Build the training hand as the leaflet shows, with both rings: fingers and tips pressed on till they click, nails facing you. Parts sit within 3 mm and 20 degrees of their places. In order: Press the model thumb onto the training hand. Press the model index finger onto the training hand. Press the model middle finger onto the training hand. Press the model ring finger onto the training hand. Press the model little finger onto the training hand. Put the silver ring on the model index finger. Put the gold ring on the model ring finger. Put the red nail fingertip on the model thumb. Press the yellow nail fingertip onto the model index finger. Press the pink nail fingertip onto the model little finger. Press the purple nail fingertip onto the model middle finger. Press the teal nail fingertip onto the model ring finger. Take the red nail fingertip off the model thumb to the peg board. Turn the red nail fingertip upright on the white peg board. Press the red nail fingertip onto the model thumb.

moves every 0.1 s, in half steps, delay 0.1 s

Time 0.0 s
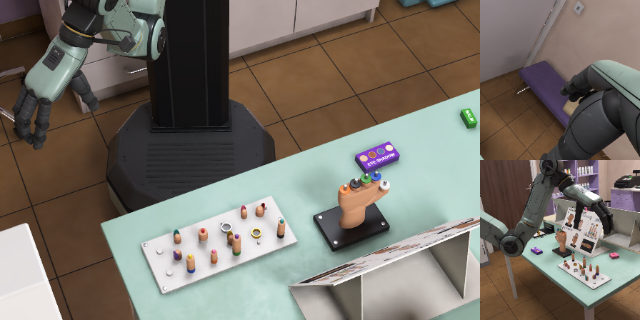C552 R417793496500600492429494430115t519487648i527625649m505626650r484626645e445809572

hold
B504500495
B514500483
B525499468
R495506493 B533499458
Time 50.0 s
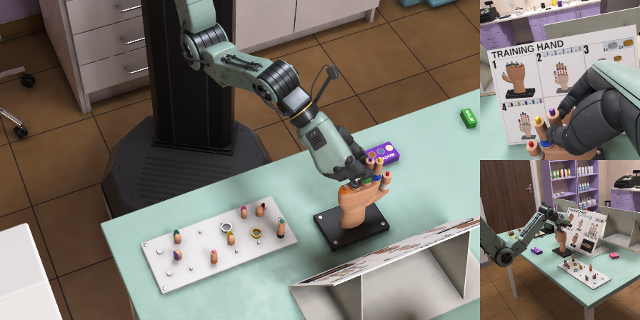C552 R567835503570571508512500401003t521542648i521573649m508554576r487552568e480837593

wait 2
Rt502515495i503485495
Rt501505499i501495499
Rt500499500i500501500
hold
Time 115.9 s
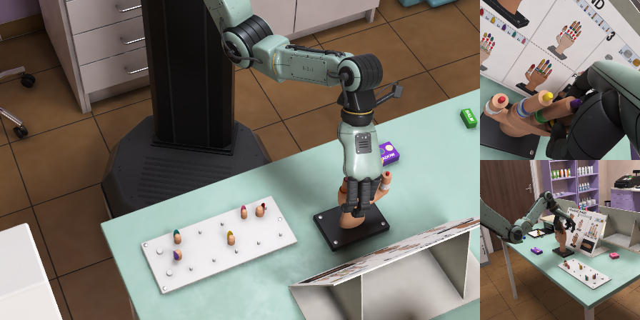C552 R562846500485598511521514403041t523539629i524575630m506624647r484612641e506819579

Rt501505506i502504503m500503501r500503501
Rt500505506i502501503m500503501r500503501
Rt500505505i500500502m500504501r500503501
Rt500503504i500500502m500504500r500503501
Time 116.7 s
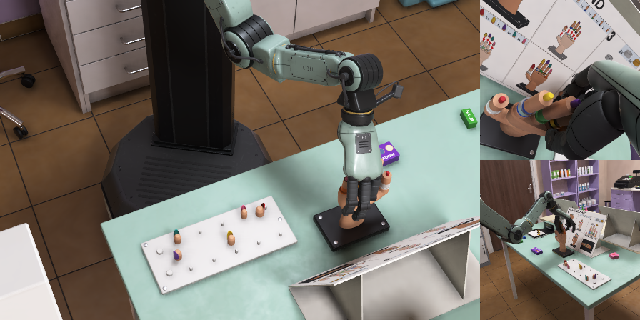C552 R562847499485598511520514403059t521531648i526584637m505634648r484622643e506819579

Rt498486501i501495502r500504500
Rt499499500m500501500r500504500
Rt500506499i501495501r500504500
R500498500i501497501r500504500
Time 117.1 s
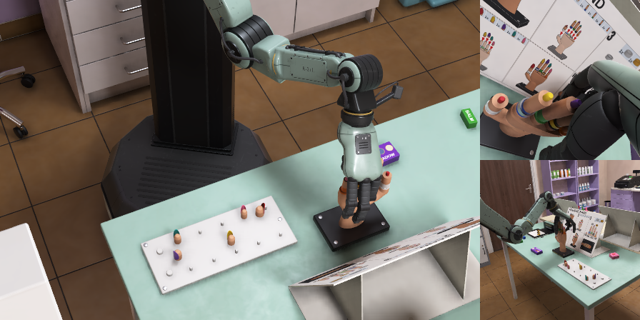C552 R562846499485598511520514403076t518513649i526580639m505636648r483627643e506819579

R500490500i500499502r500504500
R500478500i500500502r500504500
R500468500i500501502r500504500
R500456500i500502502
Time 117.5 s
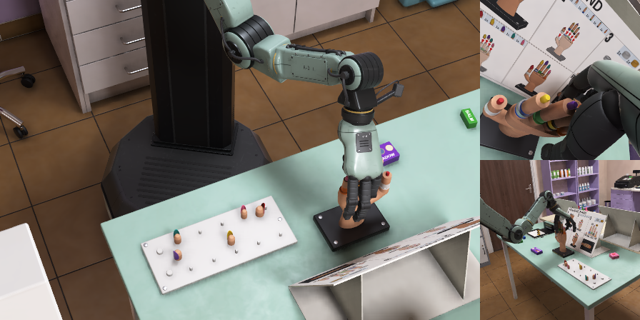C552 R562844499485598511520514403071t518517648i527578641m505636648r483632643e506819578

R500442500i500502502
R500430500i500502502
R498420500i500502502
R498424500i500503502
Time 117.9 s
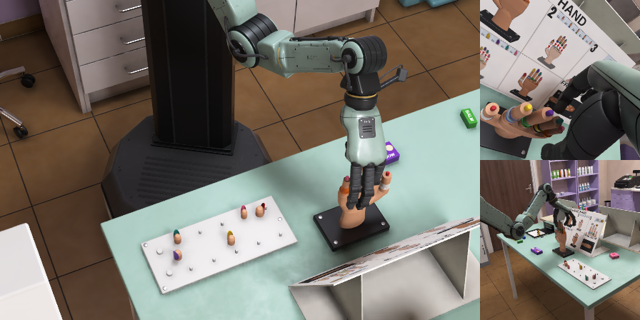C552 R562829499485598511521514403073t518517648i527581644m505636648r483635643e510813574

R500438500i500503502
R500454500i500503502
R500470500i500503502
R500486500i500503501
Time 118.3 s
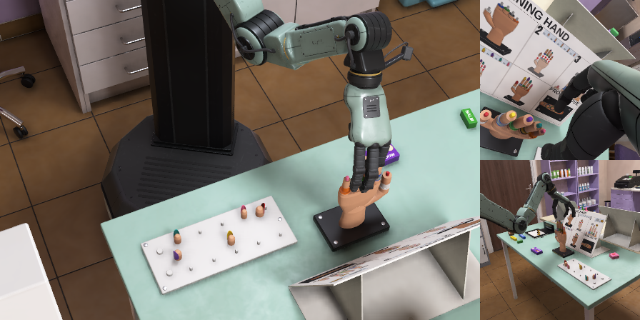C552 R562817499485598511520514403074t518517648i527584646m505636648r483635643e513808571

Ri500504501
Ri500504501
hold
Ri500502501
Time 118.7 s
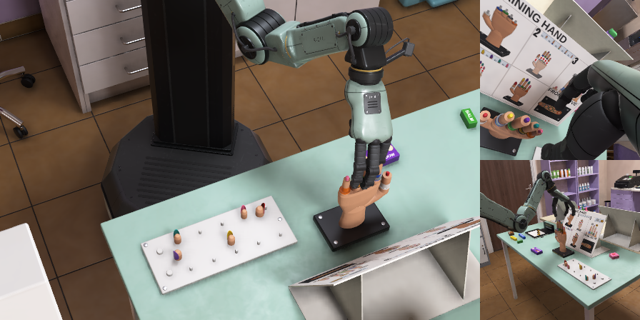C552 R562816499485598511520514403077t518517648i527590648m505636648r483635643e513807571

Rt500499501i500503502m500498501
Rt501493501i499508502m499479501r500491502
Rt501485501i496518502m500440488r500453499
Rt502479500i494528499m502425459r502420470
Rt501477498i494525497m503444446r503428439
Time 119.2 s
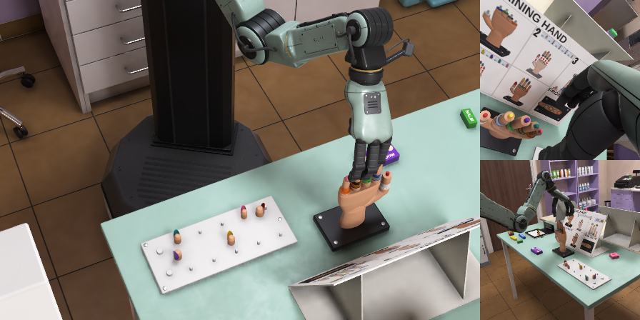C552 R562816499485598511520514403073t518506650i524604651m505593644r483604645e513807571

Rm502475460r503462444
hold
Ri499501500m500498492r501499491
Ri500500501m500500494r500501494
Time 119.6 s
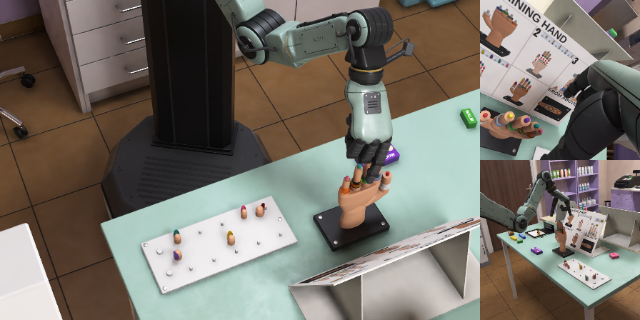C552 R562816499485598511520514403082t519487648i520625648m507552595r487547584e513807571

Ri500500501
Ri501500500
R498498500t500501500i500499500
R490490501t500505501i500496501
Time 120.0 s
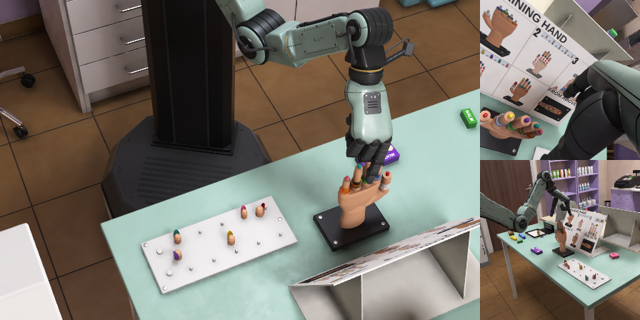C552 R562816499485598511520514403082t519487648i520624649m507553590r487548580e513807571

R480484503t500508501i499493501
R466498504t500510501i500490501
R456518505500502500500t500511500i500490500
R450536507500504498500t500511500i500490500
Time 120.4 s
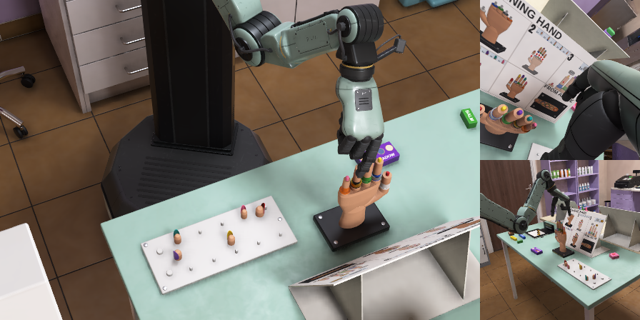C552 R555816500485598511520514403065t520499649i520613650m507553590r487548580e510811571

R445546509498508498500t500511500i500490500
R439554511496510496500t500510500i500489500
R437562510494512496500t500511500i500489500
R433570510494514496500t500511500i500489500
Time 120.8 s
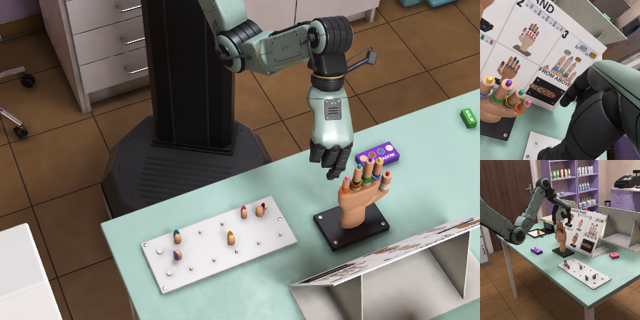C552 R542828502489599509513510401045t520512649i520600650m507553590r487548580e499823578

R431574510494514494500t500510500i500489500
R435574510492514494500t500509500i500489500
R441570511492514494500t500509500i500489500
R445568509494512494500t500509500i500494500
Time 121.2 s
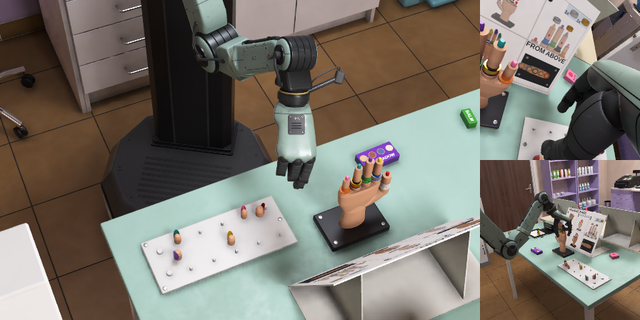C552 R528844504495600504503504400027t519524649i520587650m507553590r487548580e485835590

R449564509494512494500t500508500i500496500
R456560507494510496500t500503500i500496500
R462558506496508498500t500499500i500499500
R468552504498504498500t501505499i501494499m500500498r500500499
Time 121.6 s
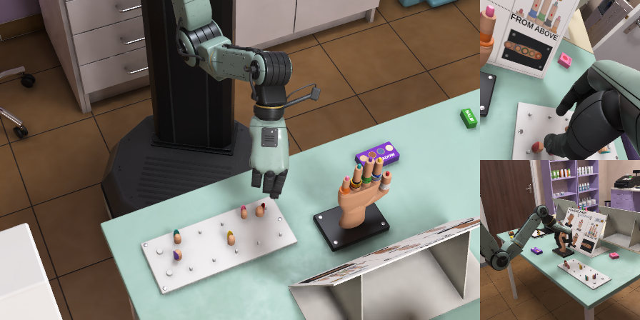C552 R518858506499600501495501400018t519530649i520582650m507553590r487548580e476840601

R474548505498502498500t500501500i500499500m501500500r500501500
R480542505t500503499i500497499m500500499
R486536503t500507499i500493499m500500497r500500497
R494522500t500501500i499500500m500500501r500499500
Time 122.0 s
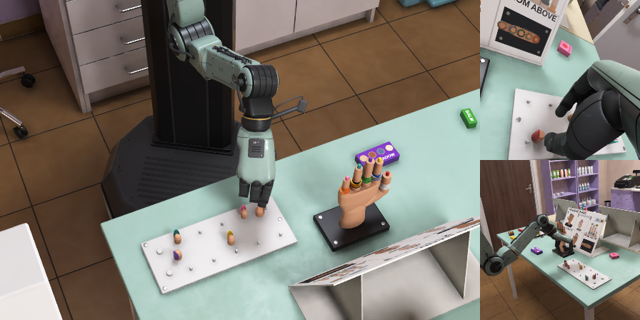C552 R513866507500600500494500400014t520532648i521580649m508552589r487549580e472842606

R498508500t500503500i500498500m500500499r500500499
Rt499496501i499504501m500500502r500500502
Rt500497501m500500501
R500502500
R500514500t500498500i500501500
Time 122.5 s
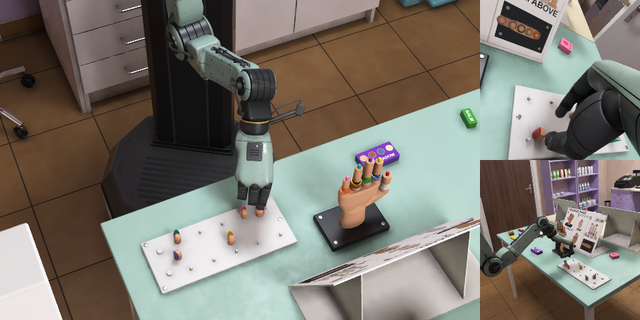C552 R513868507500600500494500400014t519533649i520580650m508552589r487548580e471843607

R500530502
R500538502
R500536500
R500532500
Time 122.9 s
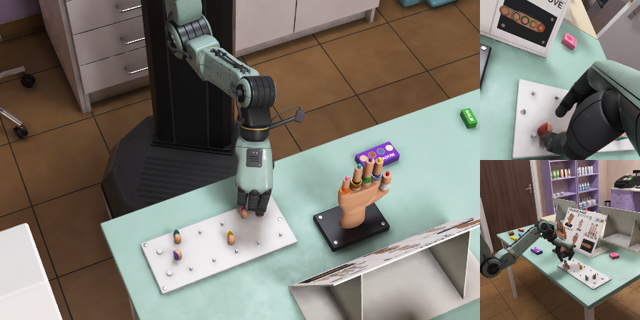C552 R513876507500600500494500400016t519531649i520580650m508552589r487548580e470843609

R500528500
R500524500
R500518500
R500510502
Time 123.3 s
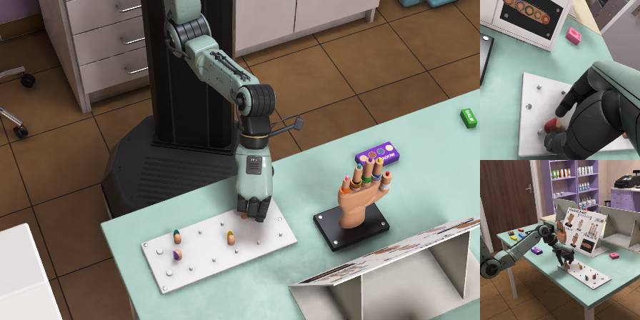C552 R513881507500600500494500400016t519531649i520580650m508552589r487548580e469844610

hold
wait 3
Rt500504500i500497500
Rt500505500i500496500
Rt500505500i500496500
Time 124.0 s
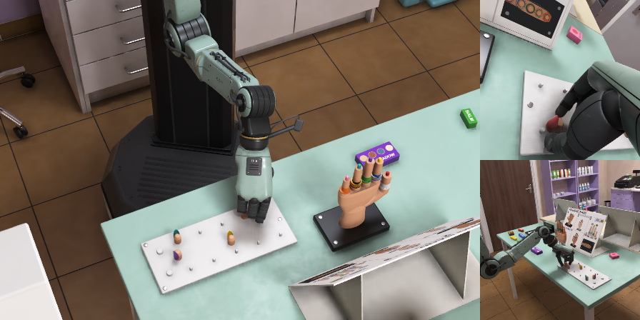C552 R513882507500600500494500400015t519532649i520580650m508552589r487548580e469844610

Rt500504500i500495500
Rt500504500i501495500
Rt500504500i501495500
Rt500501500i500499500
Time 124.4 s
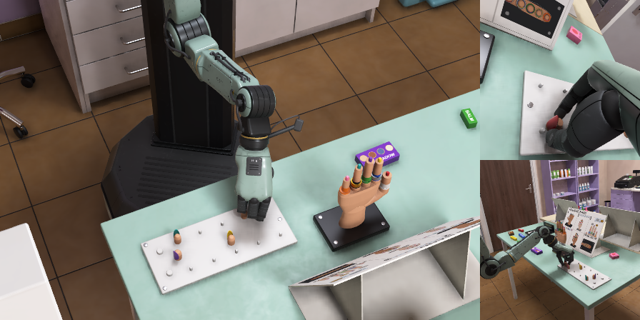C552 R513882507500600500494500400006t520538649i521574650m508552589r487548580e469844610

Rt500505498i500495498m500500499r500500499
Rt501509497i501490497m500500496r500500496
Rt501512496i502488496
R500498500m500500496r500500496
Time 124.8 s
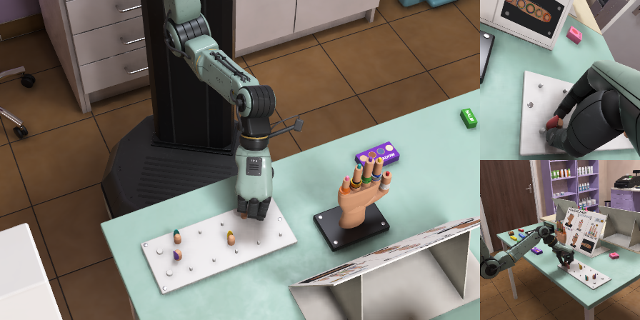C552 R513882507500600500494500400005t520539648i521573650m508552587r487549577e469844610

R500492500t501512497i502488497m500500496r500500497
R500490498500492500500m500500496r500500497
R500494500500480500500m500500496r500501497
R498498500500468500500i502488496m500500496r500501497
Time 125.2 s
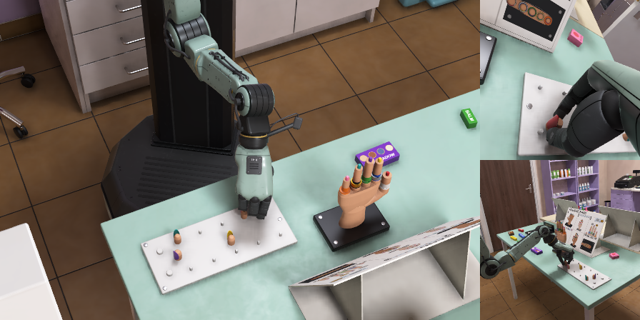C552 R513880507500600500502500400004t520539648i521573650m508553582r487549573e468844610

R498500500500458500500
R500500500500456500500m500500497r500501497
R500500500500462500500m500501497r500501497
R500502500500474500500
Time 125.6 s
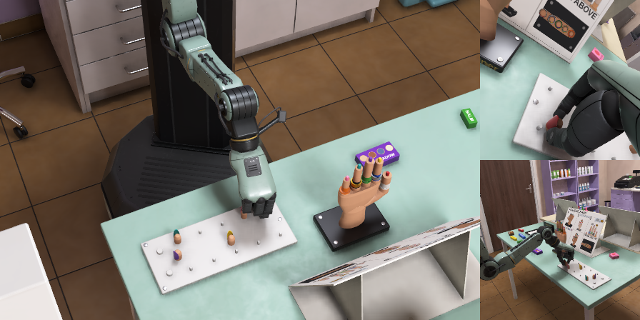C552 R513880507499600500533500406004t520539648i522572650m508553578r487550569e466844610

R500504500m500501498r500501498
R500506500
R500508500
hold
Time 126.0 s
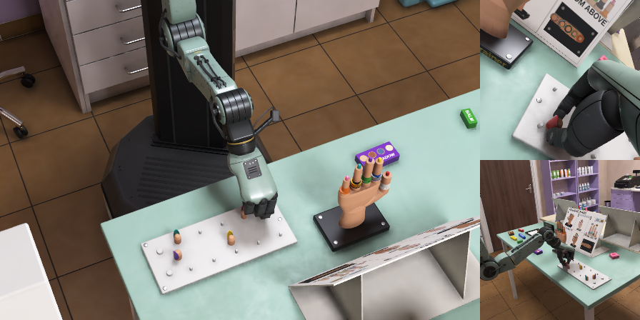C552 R513881507500600500537500407005t520539648i522572650m508554576r487551567e466844610

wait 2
Rt501506498i501494498
Rt500501500i500499500
Rt500499500i500501500
Rt500499500
Rt500499500i500501500
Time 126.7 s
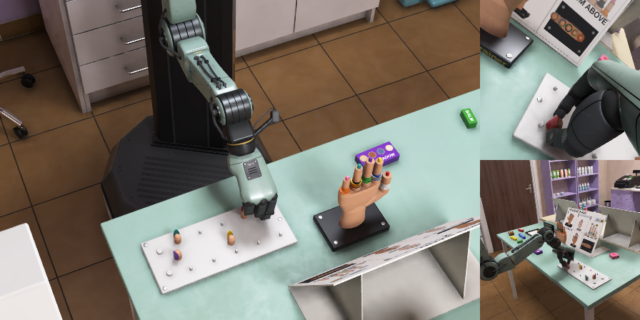C552 R513882507500600500537500407007t520537649i521574650m508554576r487551567e466844610

Rt500499500
Rt500495500i499505500m500500501r500500501
Rt500494500i499506500m500500502r500498506
Rt500496500m500499508
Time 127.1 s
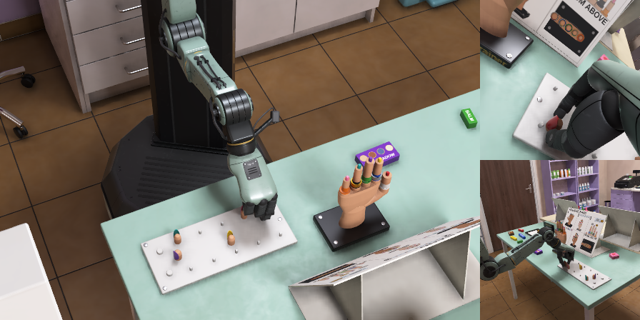C552 R513882507500600500537500407010t519536649i521576650m508554576r487551567e466844610

Rm500499505r500499506
Rm500499509r500499507
Rr500499506
Rm499500506
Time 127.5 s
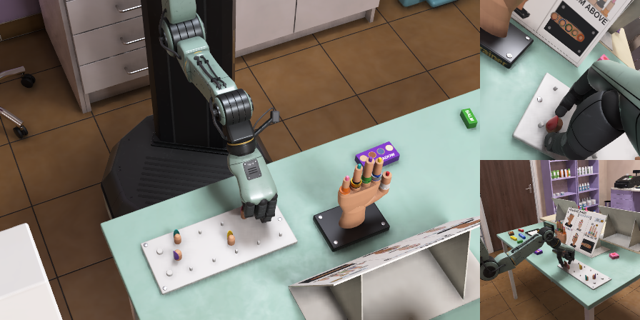C552 R513882507500600500537500407016t519532649i521581650m508553583r487549575e466844610

hold
Rm500500502r500500501
hold
Rm500500501
R500492502
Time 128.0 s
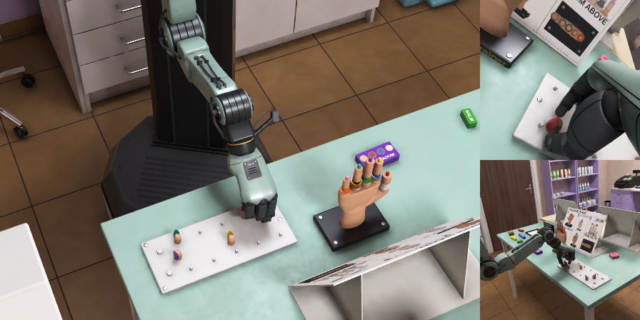C552 R513882507500600500537500407016t519532649i521581650m508552589r487548580e466844610

R500476502
R500464500500504502500
R500460498498510504500
R502470500498520508500
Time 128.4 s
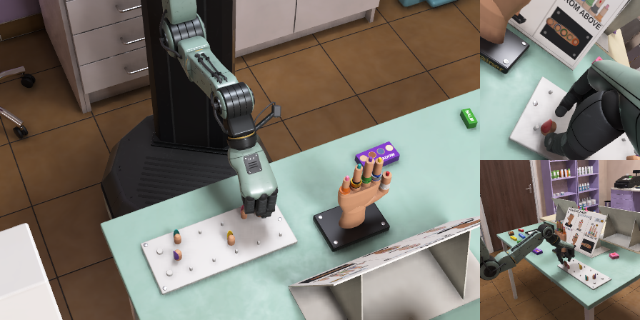C552 R513875507498600499534500406016t519532649i521581650m508552589r487548580e467844609

R504486500497528514500
R504502500497530516500
R504516500497532518500
R502524498497526514500
